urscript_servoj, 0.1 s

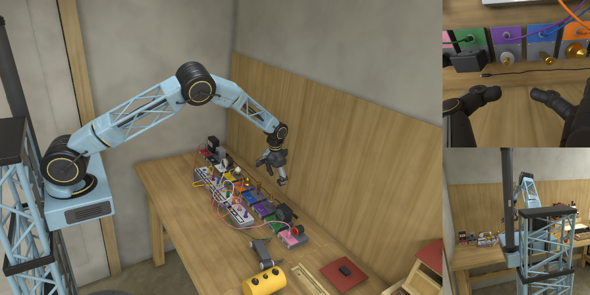R joints 13 56 16 74 -17 43 -79, 924 -61 172, 17 1 -99, 8 100 2, 48, tips 0 -37 158, 30 125 157, 0 34 160, -30 123 158. Torso joints 665. Base. Camera 112 -981 973, 42 77 -47, 89 -46 5
servoj([0.2331, 0.9718, 0.2708, 1.2877, -0.2899, 0.7508, -1.3832])
rq_move(174)
set_thumb([0.000, -0.037, 0.158])
set_index([0.030, 0.125, 0.157])
set_middle([0.000, 0.034, 0.160])
set_ring([-0.030, 0.123, 0.158])
set_torso([0.665])
set_base([0.000, 0.000, 0.0000])

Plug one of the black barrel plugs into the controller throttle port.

servoj([0.2627, 1.0714, 0.2677, 1.1014, -0.2702, 0.8758, -1.4084])
set_middle([0.000, 0.035, 0.160])
set_ring([-0.030, 0.126, 0.156])
set_base([0.000, 0.000, -0.0002])
